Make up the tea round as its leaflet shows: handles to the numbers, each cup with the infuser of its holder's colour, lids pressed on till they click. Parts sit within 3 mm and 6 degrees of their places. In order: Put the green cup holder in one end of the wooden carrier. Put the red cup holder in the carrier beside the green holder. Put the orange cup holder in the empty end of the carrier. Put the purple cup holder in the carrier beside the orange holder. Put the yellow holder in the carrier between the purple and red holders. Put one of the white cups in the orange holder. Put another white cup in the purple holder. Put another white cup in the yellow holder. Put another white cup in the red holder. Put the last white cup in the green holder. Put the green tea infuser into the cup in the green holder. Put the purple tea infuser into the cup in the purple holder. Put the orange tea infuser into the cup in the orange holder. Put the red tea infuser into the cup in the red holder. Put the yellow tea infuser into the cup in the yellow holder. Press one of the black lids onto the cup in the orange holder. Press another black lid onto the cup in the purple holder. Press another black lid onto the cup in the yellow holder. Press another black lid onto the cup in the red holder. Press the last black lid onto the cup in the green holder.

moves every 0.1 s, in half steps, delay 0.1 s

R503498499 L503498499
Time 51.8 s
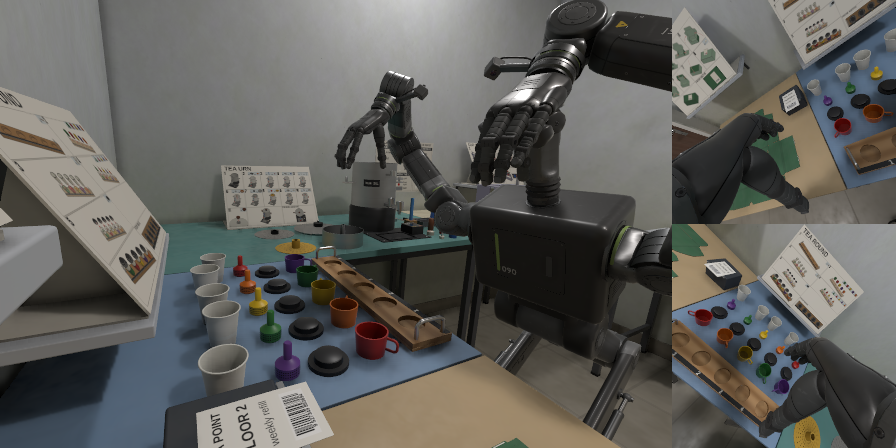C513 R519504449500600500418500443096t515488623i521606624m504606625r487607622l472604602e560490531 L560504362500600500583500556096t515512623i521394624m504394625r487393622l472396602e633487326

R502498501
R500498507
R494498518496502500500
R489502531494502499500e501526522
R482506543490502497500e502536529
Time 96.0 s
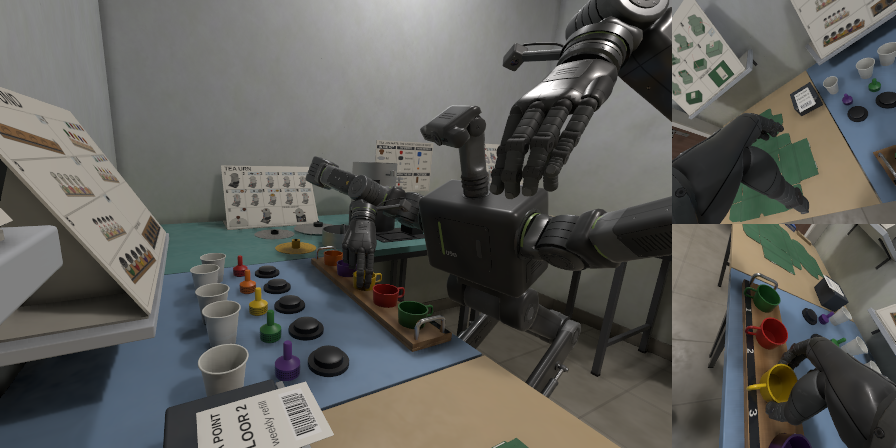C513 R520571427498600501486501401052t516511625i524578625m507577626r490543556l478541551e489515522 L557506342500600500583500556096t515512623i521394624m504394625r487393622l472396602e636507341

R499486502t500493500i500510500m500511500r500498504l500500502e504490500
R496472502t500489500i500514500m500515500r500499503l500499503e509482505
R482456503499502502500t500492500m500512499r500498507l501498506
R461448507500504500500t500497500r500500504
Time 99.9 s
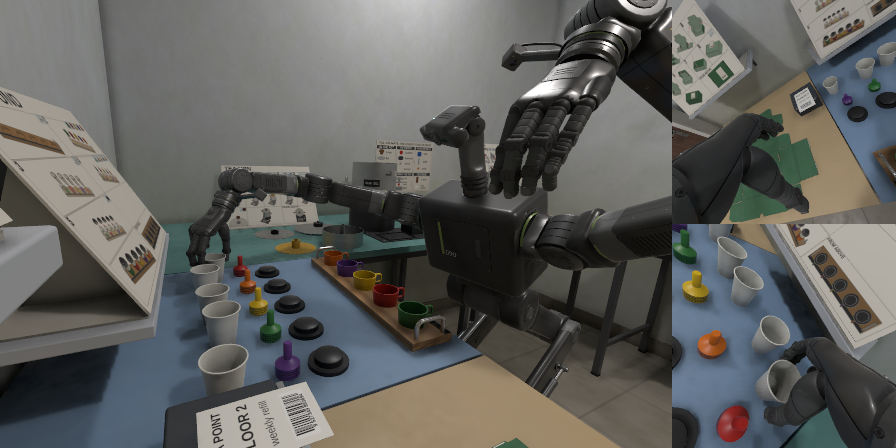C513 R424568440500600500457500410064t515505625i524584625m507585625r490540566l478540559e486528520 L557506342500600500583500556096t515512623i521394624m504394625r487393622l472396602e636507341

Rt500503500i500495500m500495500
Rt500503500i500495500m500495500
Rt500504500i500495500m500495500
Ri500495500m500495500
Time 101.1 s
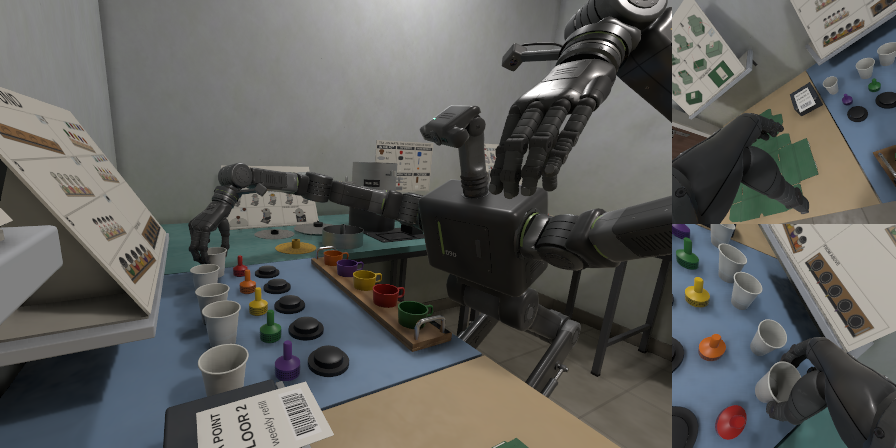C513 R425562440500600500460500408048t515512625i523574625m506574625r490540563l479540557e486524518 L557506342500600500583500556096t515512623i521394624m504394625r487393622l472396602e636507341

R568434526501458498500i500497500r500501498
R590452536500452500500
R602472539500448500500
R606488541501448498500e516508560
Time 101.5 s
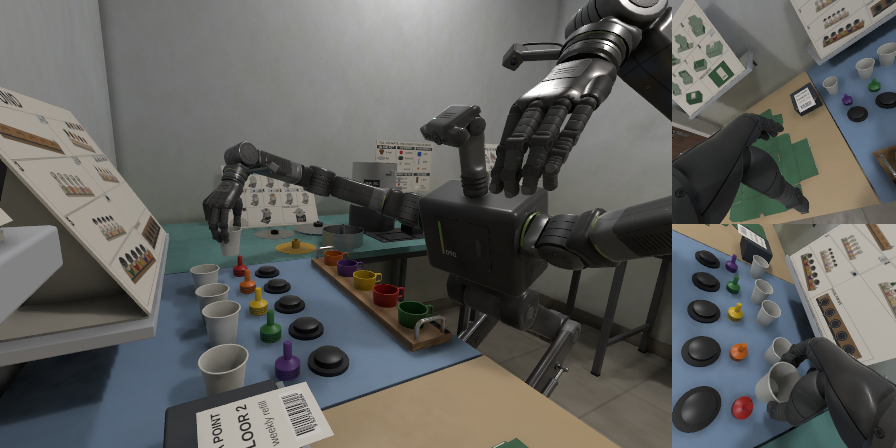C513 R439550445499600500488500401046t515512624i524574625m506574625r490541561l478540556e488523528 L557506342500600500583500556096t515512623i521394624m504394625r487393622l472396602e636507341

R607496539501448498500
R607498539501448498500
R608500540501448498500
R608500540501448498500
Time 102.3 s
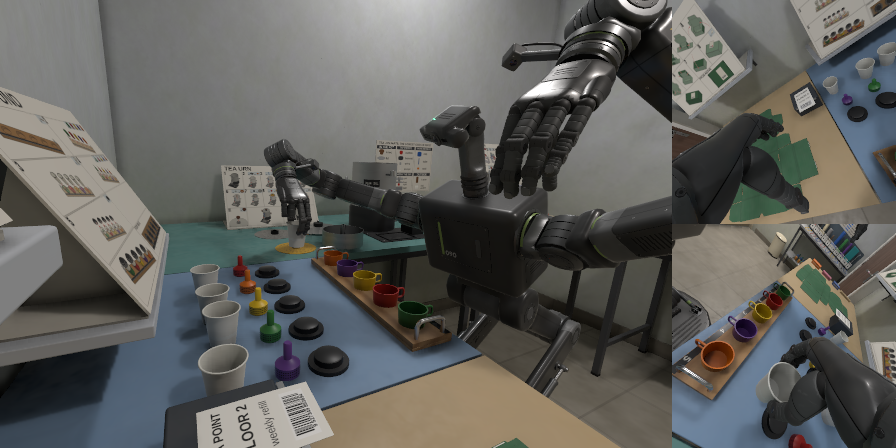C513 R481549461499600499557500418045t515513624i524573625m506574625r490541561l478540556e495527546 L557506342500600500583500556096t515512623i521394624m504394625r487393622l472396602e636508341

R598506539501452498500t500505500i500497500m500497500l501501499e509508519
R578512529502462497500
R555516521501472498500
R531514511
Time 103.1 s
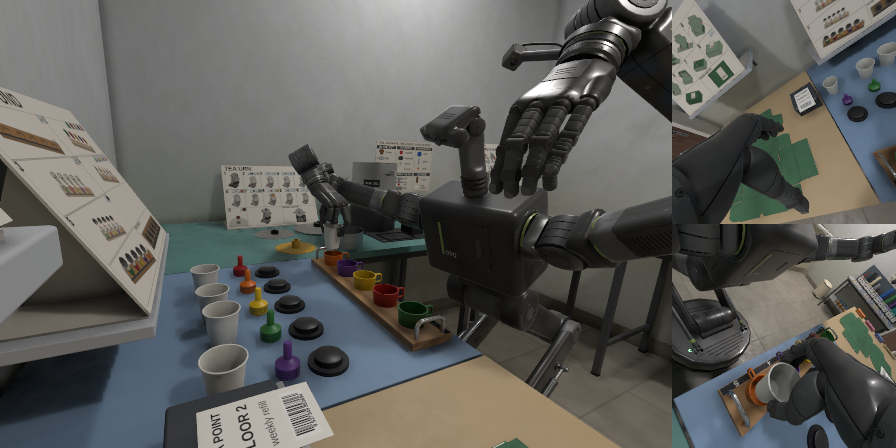C513 R501552469500600500581500442044t515513624i524572626m506573625r490541561l479540555e497529550 L557506342500600500583500556096t515512623i521394624m504394625r487393622l472396602e636508341

hold
R506508497497500498500
R509522493496500495500
R507540495
R503552499498500499500
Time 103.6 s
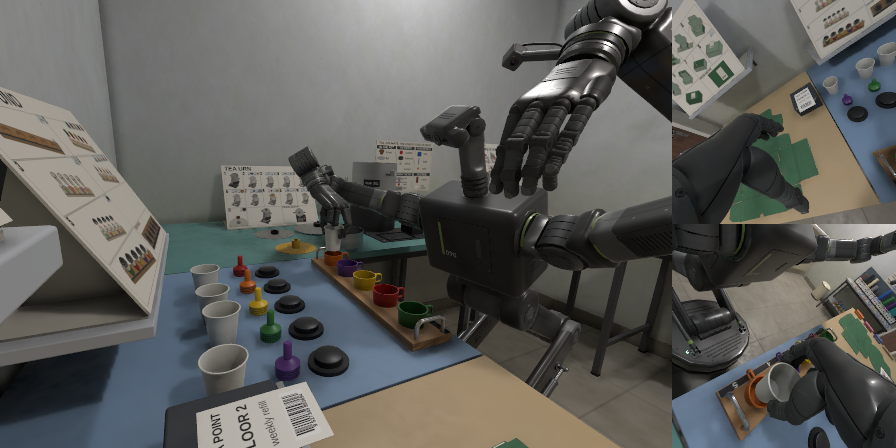C513 R502555468502600499581498442044t515514624i524572626m506573625r490541561l479540555e497531550 L557506342500600500583500556096t515512623i521394624m504394625r487393622l472396602e636508341

R502550501
R502538501
R502522501
R502512501
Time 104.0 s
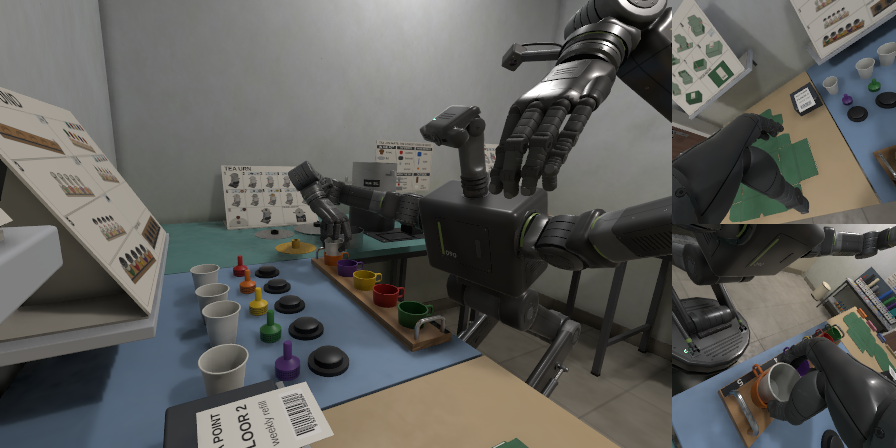C513 R502565467502600498582497442044t515514624i524572626m506573625r490541561l479540555e497534552 L557506342500600500583500556096t515512623i521394624m504394625r487393622l472396602e636508341

hold
hold
hold
hold
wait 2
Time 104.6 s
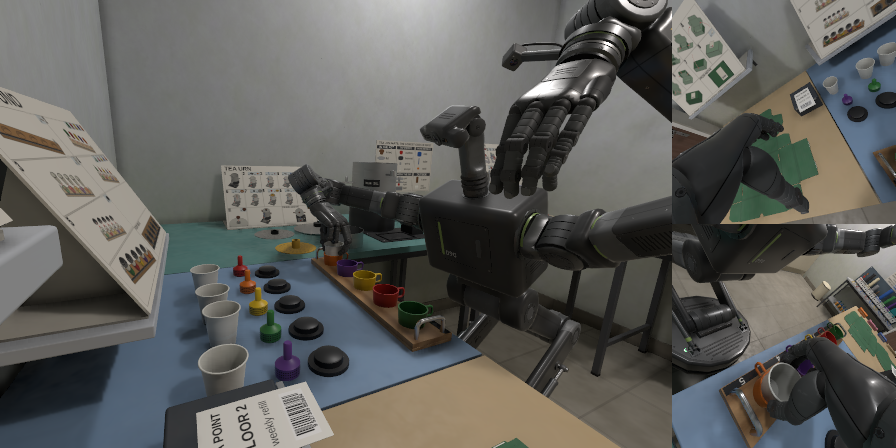C513 R502566468502600498581497442043t515514624i524572626m506572625r490541561l479540555e497534552 L557506342500600500583500556096t515512623i521394624m504394625r487393622l472396602e636508341

hold
R501500503t500502500i500499500m500499500
R499500502t500499500i500499500m500499500
Ri500501500m500501500
Rt500498500i500502500m500502500
Rt500498500i500503500m500503500
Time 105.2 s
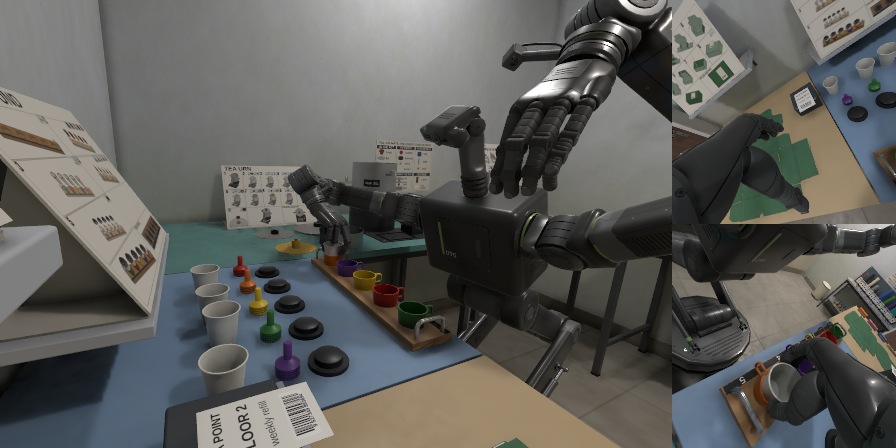C513 R501566468502600498581497442047t515512624i524573626m506574625r490541561l479540555e497534552 L557506342500600500583500556096t515512623i521394624m504394625r487393622l472396602e636508341

Rt500497500i500504500m500504500
Rt500492500i500512500m500511500r500500502l500500502
R502496501t500492500i500513500m500512500r500499503l500499503
R502488501t501495500m500510500l500498503
R502476501t501500500r500499503l500499503
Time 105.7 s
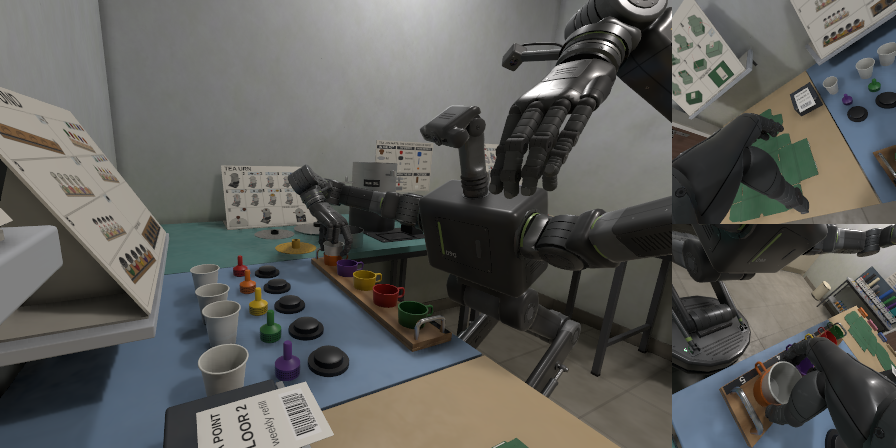C513 R501566468502600498581497442066t514505624i524586626m506585625r490541563l479540557e497534552 L557506342500600500583500556096t515512623i521394624m504394625r487393622l472396602e636508341

R502466501
R502464501e499484497
R502474501
hold
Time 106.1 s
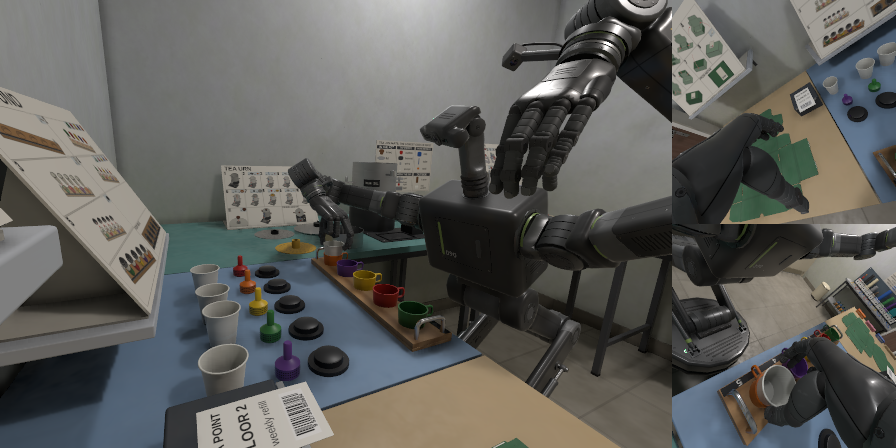C513 R501560468502600498581497442067t515506624i524588626m506588625r490540565l479539559e497532551 L557506342500600500583500556096t515512623i521394624m504394625r487393622l472396602e636507341

hold
hold
hold
R487490490t500496500i500504500m500505500
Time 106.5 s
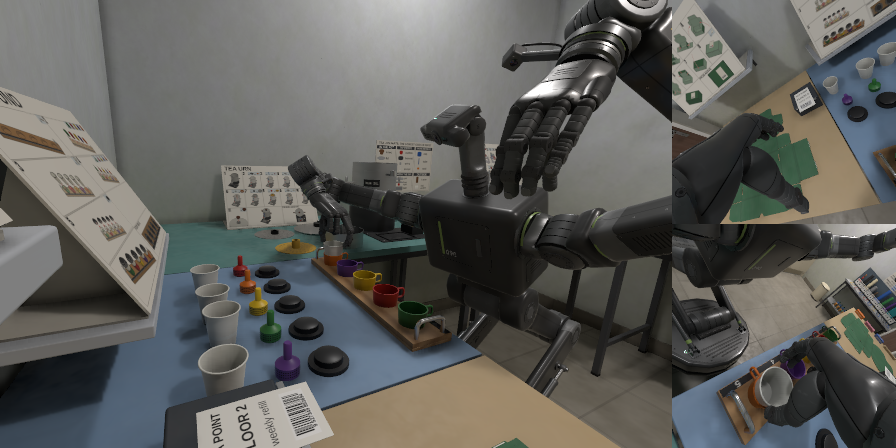C513 R501559468502600498581497442067t515506624i524588626m506588625r490540566l479539559e497532551 L557506342500600500583500556096t515512623i521394624m504394625r487393622l472396602e636507341

R471484478
R446486461502508501500
R428494449502520504500m500501500
R414496441502532504500e476484449
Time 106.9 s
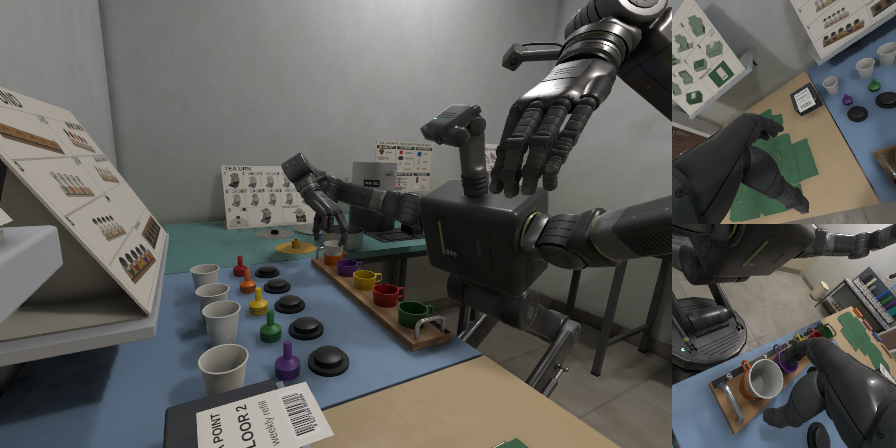C513 R494557462502600499579498439075t515502624i524592626m506592625r490540566l479539559e493530543 L557506342500600500583500556096t515512623i521394624m504394625r487393622l472396602e636507341

R408496439501542503500e479480448
R404496439501548503500
R406496438501552503500
R406498438499552502500
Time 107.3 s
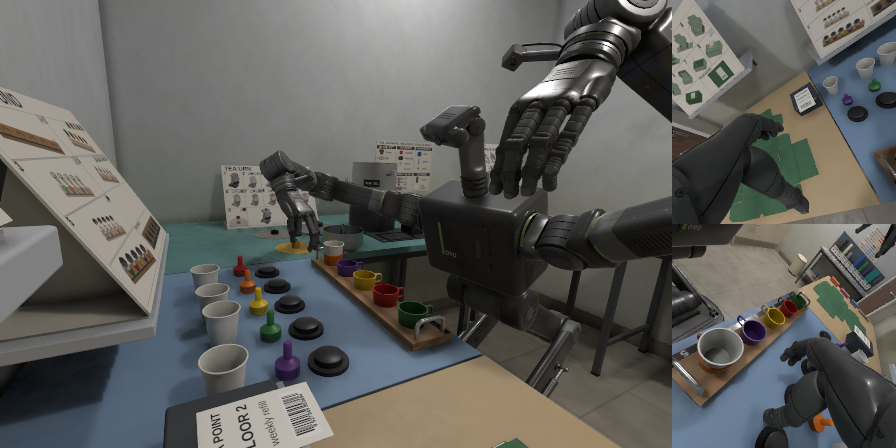C513 R475557450501600500559500419075t515502624i524592626m506592625r490540566l479539559e489527533 L557506342500600500583500556096t515512623i521394624m504394625r487393622l472396602e636507341

R405498437499554502500e485486443
R405498437499554502500e487484439
R405496437499554502500e488484433
R405498437499554502500e489486424
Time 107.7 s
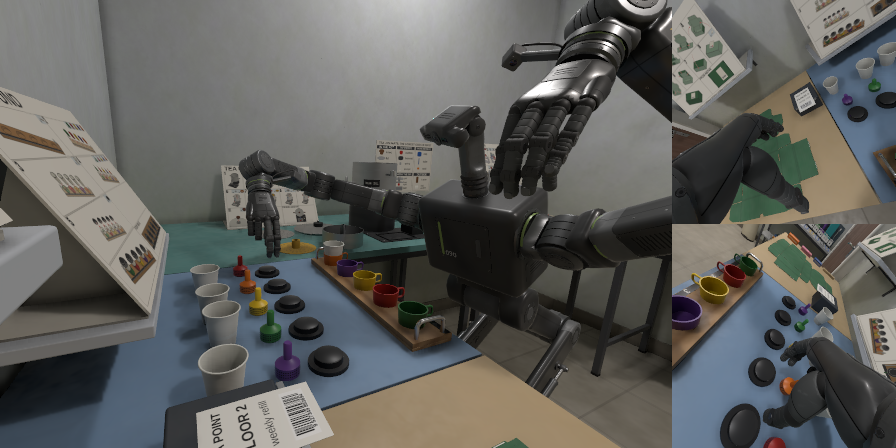C513 R456557437501600500526500403075t515502624i524592626m506592625r490540566l479539559e486524521 L557506342500600500583500556096t515512623i521394624m504394625r487393622l472396602e636508341

R405498437501552503500
R408498439500550504500
R416500446498548503500
R430504457498540503500
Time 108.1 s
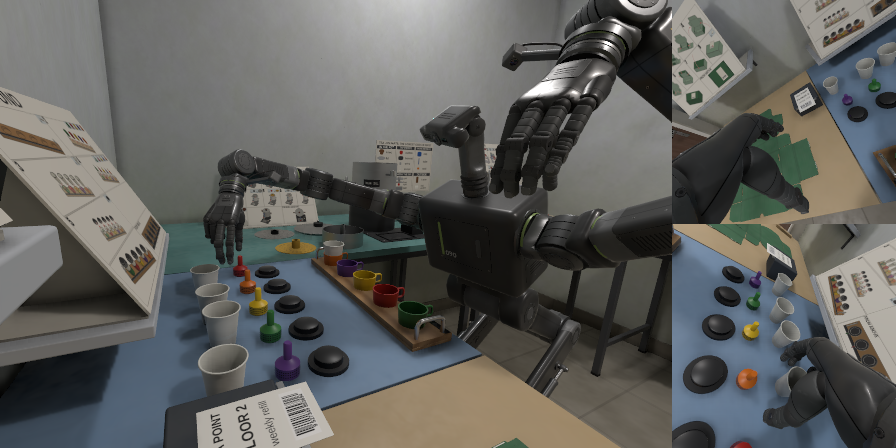C513 R435558423501600500487500401075t515502624i524592626m506592625r490540566l479539559e486523504 L557506342500600500583500556096t515512623i521394624m504394625r487393622l472396602e636507341

R449508468499528502500
R473506482501516503500
R491500495
hold
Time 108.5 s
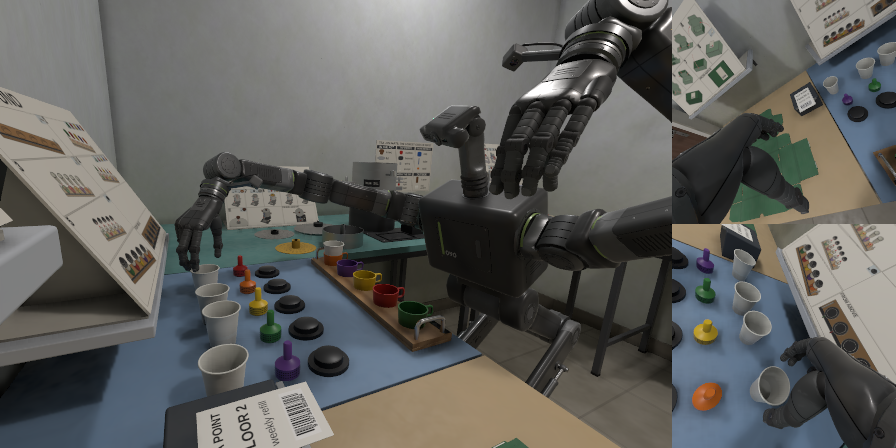C513 R428559418500600501474501403075t515502624i524592626m506592625r490540566l479539559e486523496 L557506341500600500583500556096t515512623i521394624m504394625r487393622l472396602e636507341

hold
hold
hold
R501522503t500504500i500499500m500497500
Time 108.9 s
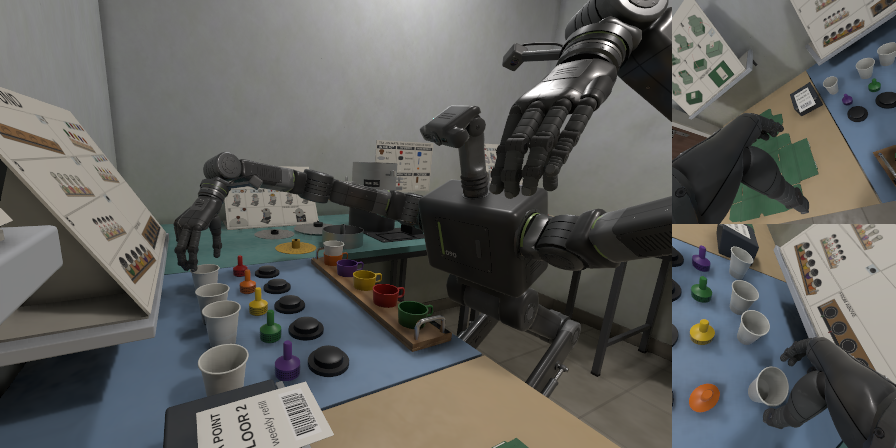C513 R428559418500600501474500403075t515502624i524592626m506592625r490540566l479539559e486523496 L557506342500600500583500556096t515512623i521394624m504394625r487393622l472396602e636507341

R501544503t500506500i500497500m500495500e496518507
R501552503498500499500m500495500e494522506
R502536501t500505500i500497500m500495500
R503518502t500505500i500497500m500495500
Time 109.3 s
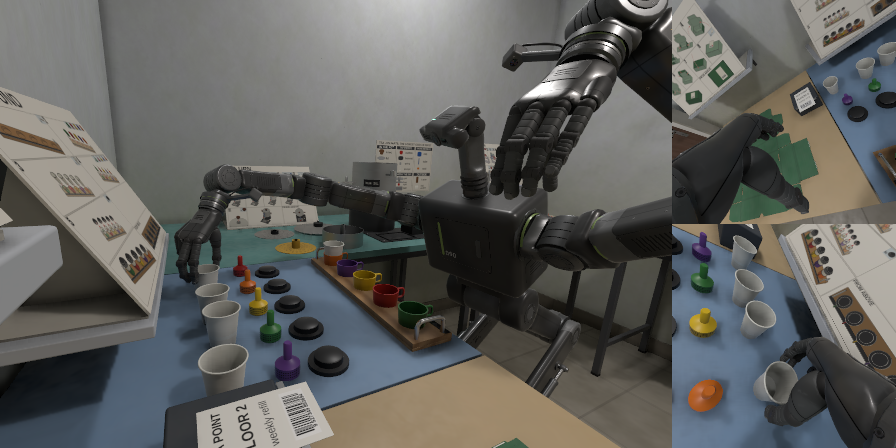C513 R428568418500600500474500403065t515507624i524589626m506587625r490540566l479539559e485527498 L557506342500600500583500556096t515512623i521394624m504394625r487393622l472396602e636507341

Rt500505500i500497500m500495500
Rt500505500i500497500m500495500
Rt500504500i500497500m500495500
Rt500504500i500496500m500495500
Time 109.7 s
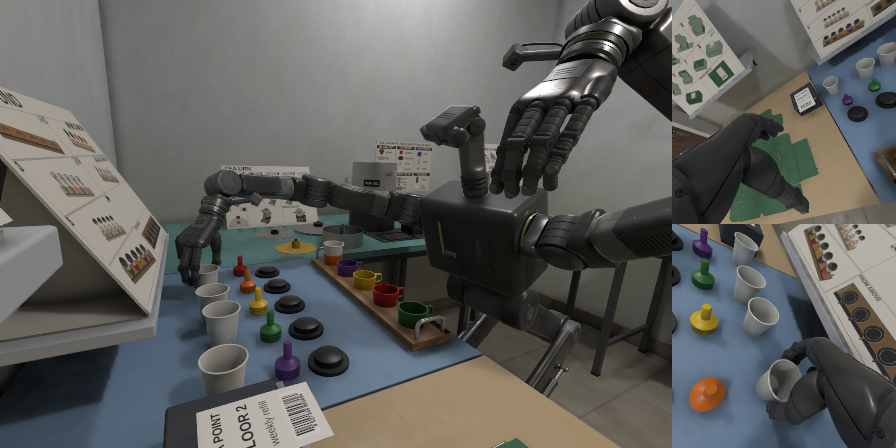C513 R428569418500600500474500403055t516513624i524585626m506581625r490540566l479539559e485527498 L557506342500600500583500556096t515512623i521394624m504394625r487393622l472396602e636507341

Rt499504500m500495500
Ri500496500m500495500
Rt500499500i500496500m500500499
Ri500495500
R501494503i500495500m500501500
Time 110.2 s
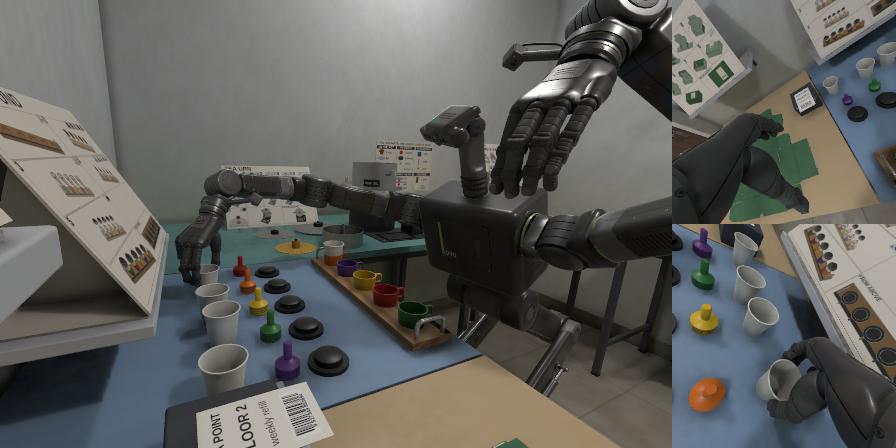C513 R428569418500600500474500403050t515514624i524580626m506578625r490540566l479539559e485527498 L557506342500600500583500556096t515512623i521394624m504394625r487393622l472396602e636507341

R502484504i500494499
R505468503t500502500i500499499
R511446504500498500500t500506500i499499500m500498500r500500499l500500499
R523430509500494500500m500498499r500500497l500500498
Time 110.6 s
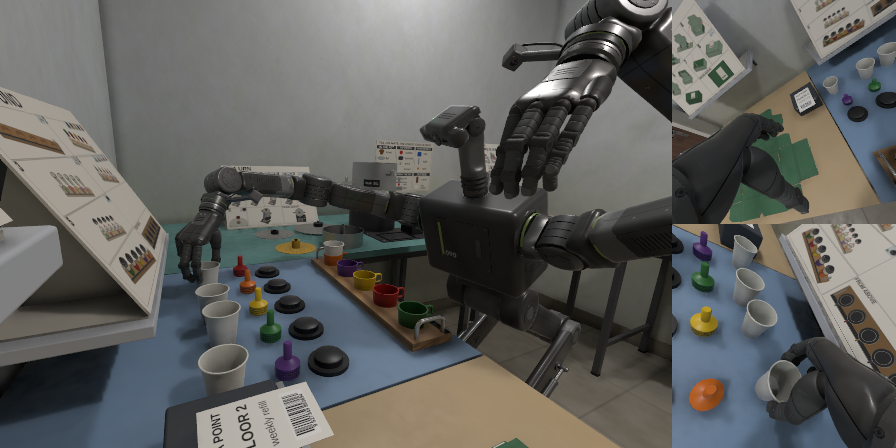C513 R428565419500600500474500403050t515513624i524577625m506579626r490540566l479539559e485525498 L557506342500600500583500556096t515512623i521394624m504394625r487393622l472396602e636507341

R549428519500492500500i500497500l501500497
R578434529500490500500i500495499m500498499r500500497e508462570
R599452537500488500500r500501498l500501498e510468587
R608474540500488500500m500498500e510482587
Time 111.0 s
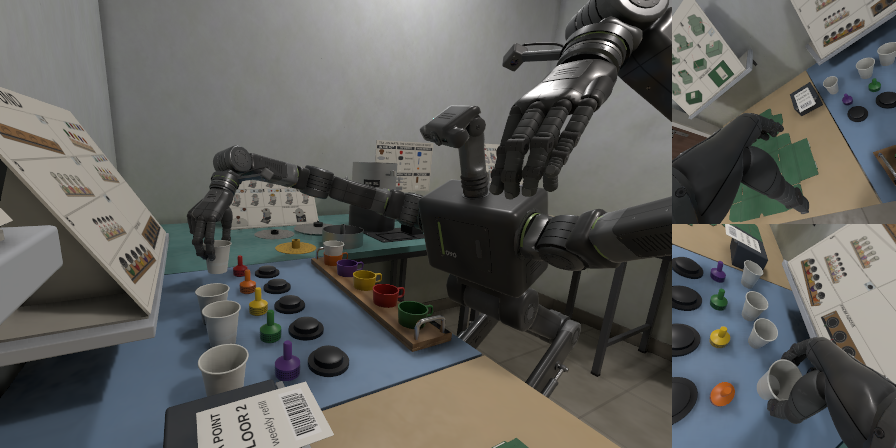C513 R439551422500600500480500402047t515515625i524577625m506577625r490540562l479539556e487518511 L557506342500600500583500556096t515512623i521394624m504394625r487393622l472396602e636507341

R612488542501486498500l500501499e511498585
R614498543499486497500e515502578
R611498540499486497500e515504569
R615500542501488498500e518502564
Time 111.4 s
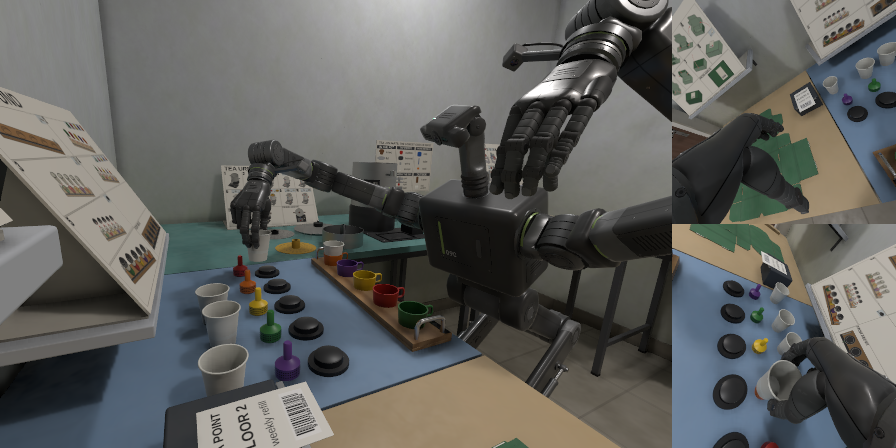C513 R464550432500600499490499401046t515515625i524576625m506577625r490541561l479540555e490517528 L557506342500600500583500556096t515512623i521394624m504394625r487393622l472396602e636508341

R615498542501486498500e518506559
R615500542501486498500t501505499r499500499e518506552
R615500542499486497500e520504549
R613498541499488497500
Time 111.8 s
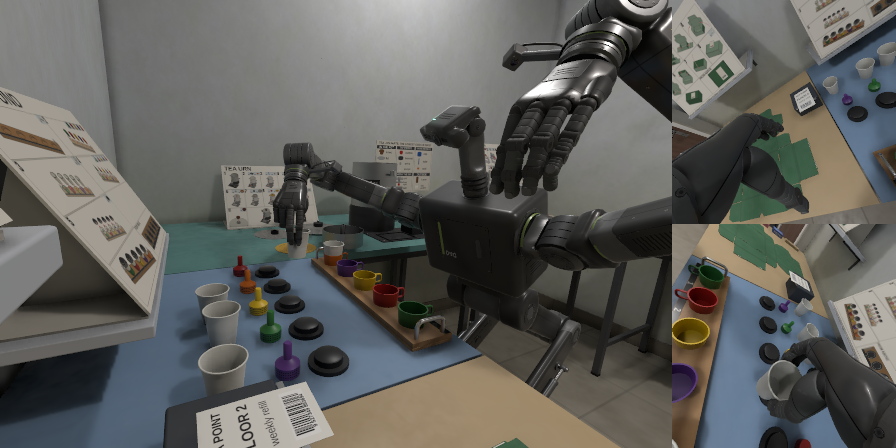C513 R484550439499600500498500400045t515516624i524576625m506576625r490541561l479540555e494518540 L557506342500600500583500556096t515512623i521394624m504394625r487393622l472396602e636507341

R610502539501488498500
R602504536501488498500
R581512529501490498500
R560516521501492498500
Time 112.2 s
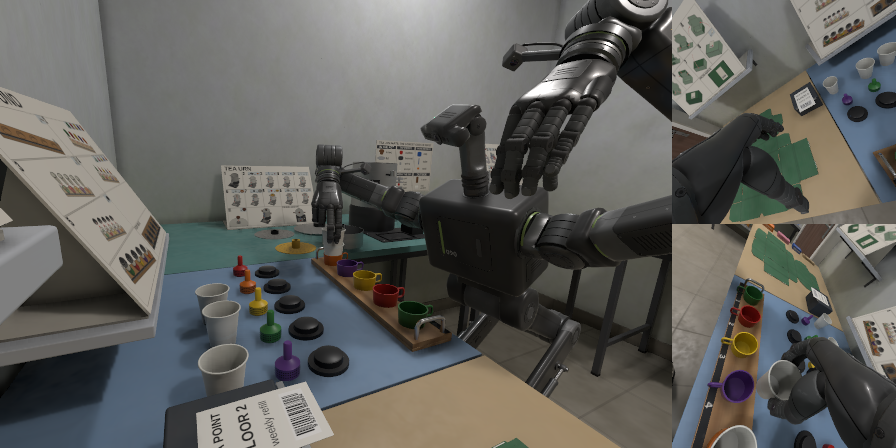C513 R504550447499600500506500400045t515516624i524576625m506576625r490541561l479540555e497520547 L557506342500600500583500556096t515512623i521394624m504394625r487393622l472396602e636507341

R531512511
R513504505
hold
hold
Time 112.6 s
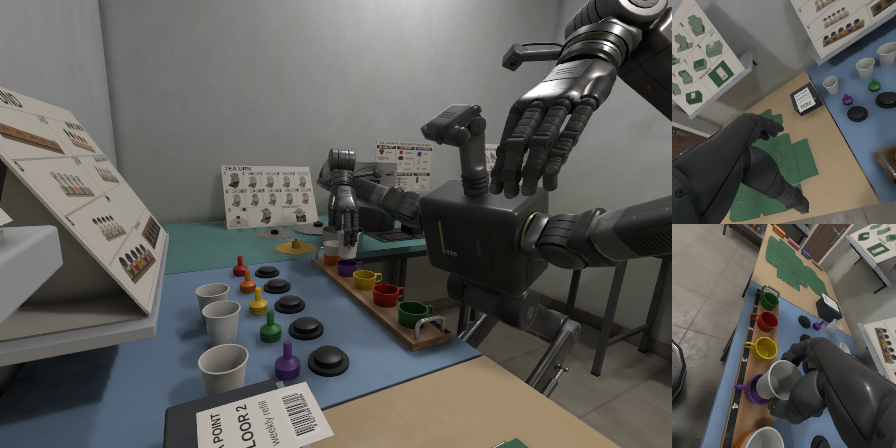C513 R510553449500600500508500400045t515517624i524576625m506576625r490541561l479540555e498521548 L557506342500600500583500556096t515512623i521394624m504394625r487393622l472396602e636507341

hold
R500508500
R500520500
R502538501e500510507
R502550501e499516509
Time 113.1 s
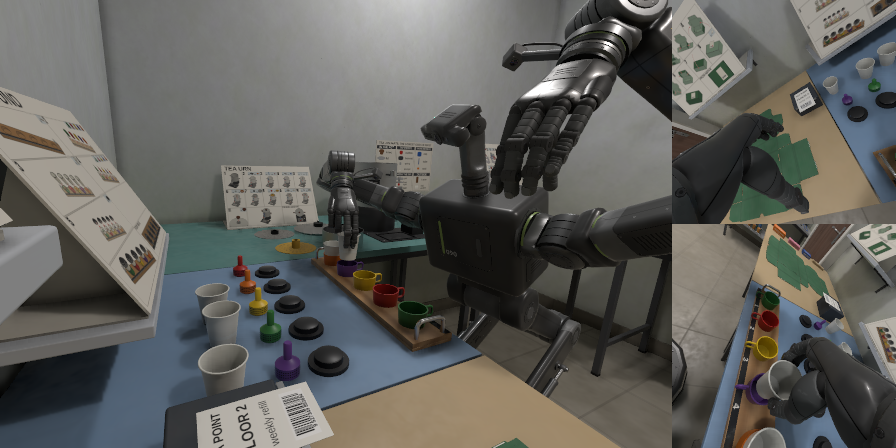C513 R510555448500600500508500400044t515517624i524576625m506576625r490541561l479540555e498522548 L557506342500600500583500556096t515512623i521394624m504394625r487393622l472396602e636507341

R502548501e499516506
R502536501e498512503
R502520501
R502510501
